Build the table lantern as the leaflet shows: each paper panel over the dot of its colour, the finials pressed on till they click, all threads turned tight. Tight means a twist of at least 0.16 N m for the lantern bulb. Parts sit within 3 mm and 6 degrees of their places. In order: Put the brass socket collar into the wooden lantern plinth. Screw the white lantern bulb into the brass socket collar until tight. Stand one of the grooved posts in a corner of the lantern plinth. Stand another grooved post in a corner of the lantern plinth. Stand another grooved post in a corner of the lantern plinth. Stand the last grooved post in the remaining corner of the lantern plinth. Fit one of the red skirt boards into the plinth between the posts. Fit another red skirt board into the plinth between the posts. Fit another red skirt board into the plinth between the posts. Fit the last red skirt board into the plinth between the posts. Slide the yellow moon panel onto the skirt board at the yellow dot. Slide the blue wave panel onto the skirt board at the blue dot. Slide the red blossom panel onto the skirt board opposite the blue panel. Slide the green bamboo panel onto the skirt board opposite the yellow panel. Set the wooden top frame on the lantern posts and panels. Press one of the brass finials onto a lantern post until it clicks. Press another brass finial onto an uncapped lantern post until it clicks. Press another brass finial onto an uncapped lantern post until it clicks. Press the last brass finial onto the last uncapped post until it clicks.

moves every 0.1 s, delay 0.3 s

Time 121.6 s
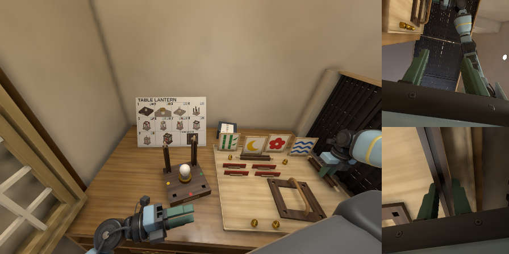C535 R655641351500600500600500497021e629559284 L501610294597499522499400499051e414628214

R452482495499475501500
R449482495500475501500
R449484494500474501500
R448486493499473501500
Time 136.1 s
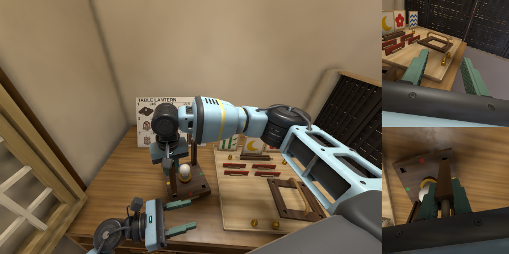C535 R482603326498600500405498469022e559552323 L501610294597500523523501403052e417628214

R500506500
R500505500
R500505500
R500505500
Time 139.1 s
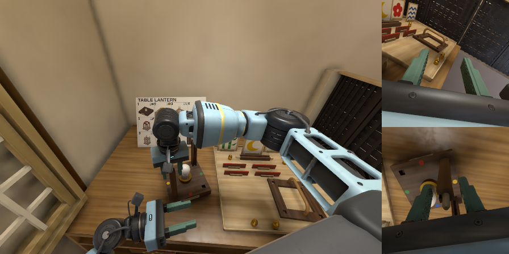C535 R482605325498600500405498470044e559554323 L501610294597499523522473406052e416628214

R515479507500518501500 L500500500466500492500e500500500
R521487510500529501504 L500500500466500492500
R526495512500534502500e527495498 L500500500466500492500
R528500513500534502500 L500500500466500492500
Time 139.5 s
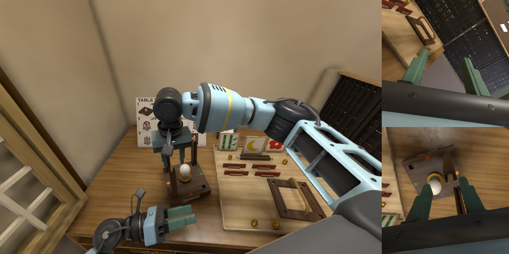C535 R485591327498600500403498478044e561548323 L501610294597500523516429432052e415628214

R529504513499534502500 L500500500466500492500
R529507513499534502500 L500500500469500492500
R529509513499535501500 L500500500480500495500
R529509513499535501503
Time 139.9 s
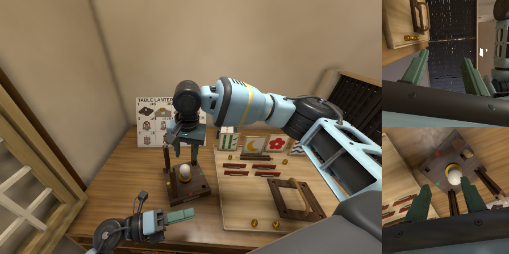C535 R496589332495600501404495527048e572546322 L501610294597500523505403476052e414627214

R528508513499535502500e527502491
R529509513499534502500
R529508513498534502500
R529509513498534502503
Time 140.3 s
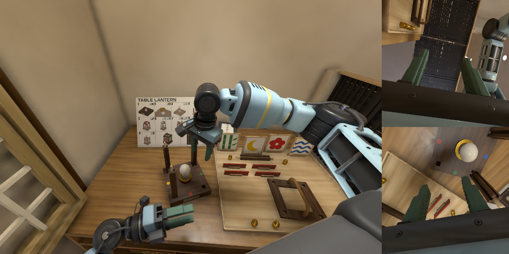C535 R509593337494600502431494572051e584549319 L501610294597500523500400500052e413627215

R529509513498534502500
R528509513497534502500
R528509513497535502500e519501489
R529509513497535501500
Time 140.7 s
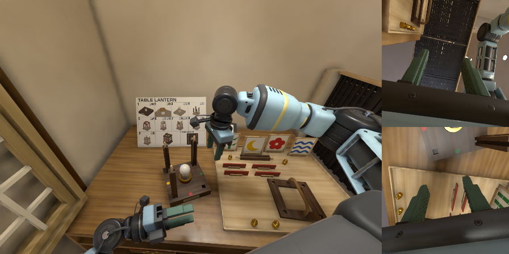C535 R521596343492600503475495597054e595550315 L501610294597500523500400499052e413627215

R529508513497534502500
R529509513497534502500
R529508513497534502500
R529509513496534502500
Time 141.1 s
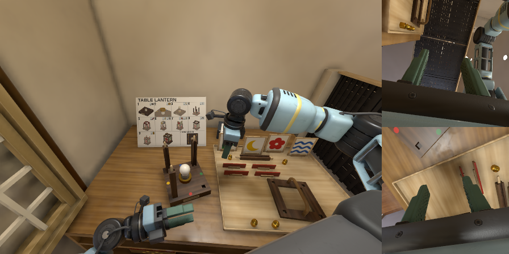C535 R533600349490600503527500596054e604552310 L501610295597500523500400499052e413627215

R529509512496534502500
R529509512496534502500e512499490
R528508513496534502500
R528508513496534502500
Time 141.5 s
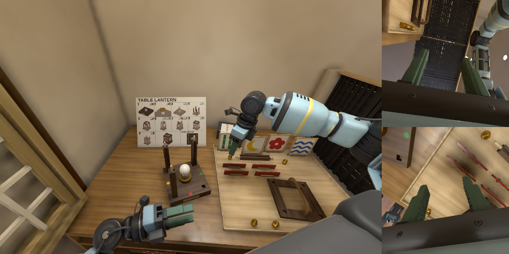C535 R546604355488599502571507570054e611554305 L501610294597500523500400499052e413627215

R528509512495534502500
R528508513495534502500
R529509513495534502500
R529509513495534502500
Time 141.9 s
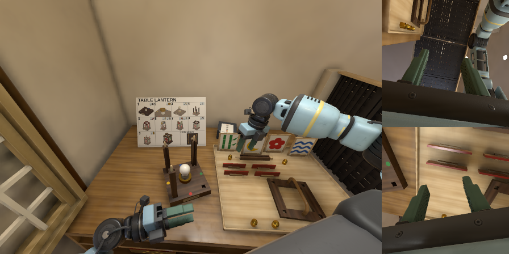C535 R558608360486599502596513526054e616554301 L501610295597500523500400499052e413627215

R528509512494534502500
R528509512494533502500
R528508513494533502500e502499498
R529508513494534502500e500498500
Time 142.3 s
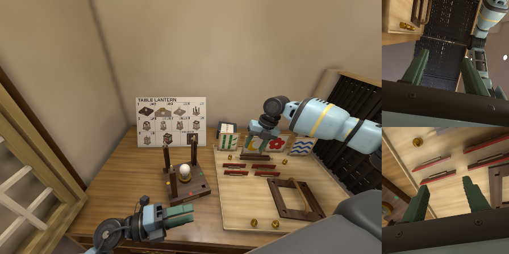C535 R571612366483599501595517474054e618555299 L501610295597500523500400499052e413627215

R529508513494534502500
R528510513494534502500
R527517512493533502500
R527521513493533502500
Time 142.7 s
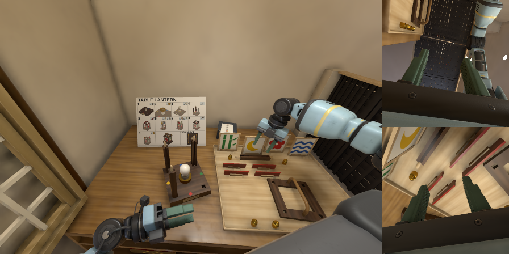C535 R583615372480598501569515430054e618556299 L501610295597500523500400499052e413627215

R527526512493531502500
R525529511493529502500
R519525509495523502500
R513519506497516501500
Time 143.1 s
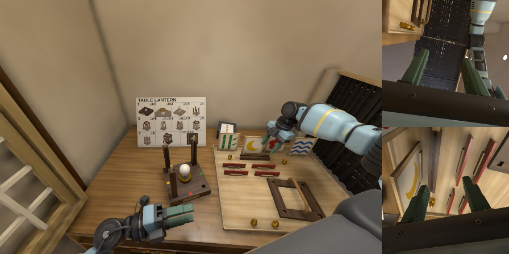C535 R595623377477597501526507404054e616558301 L501610295597500523500400499052e413627215

R507510503498509500500 L500500500
hold
hold
R501500500
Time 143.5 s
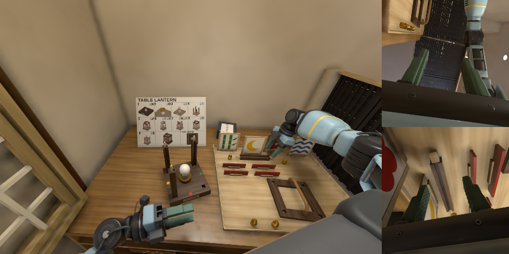C535 R603633381474597501496500400054e610564305 L501610295597500523500400499052e413627215

hold
hold
R499508499500500500503
R499516498
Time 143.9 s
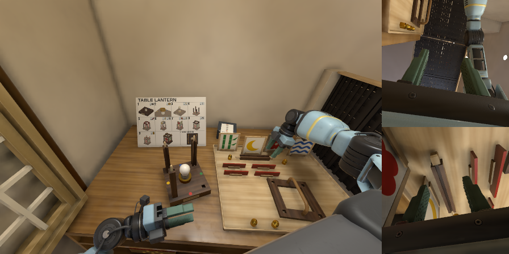C535 R603633381474597501495500400054e609564305 L501610295597500523500400499052e413627215

R499521498
R500522499
R500522499
R500518499
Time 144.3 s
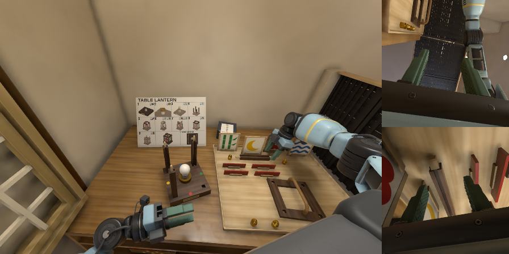C535 R603637380474597501494500400057e608566305 L501610295597500523500400499052e413627215

R499510500
hold
hold
R500500500500500500460
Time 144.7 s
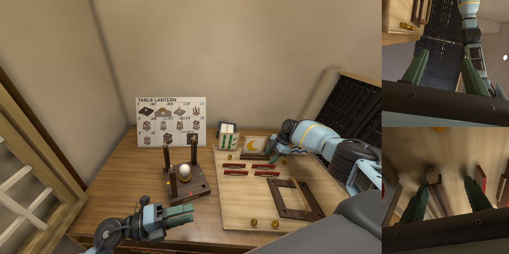C535 R603645380474597501495500400057e605570306 L501610295597500523500400499052e413627215

R500500500500500500460
R500500500500500500460
R500500500500500500460
hold
hold
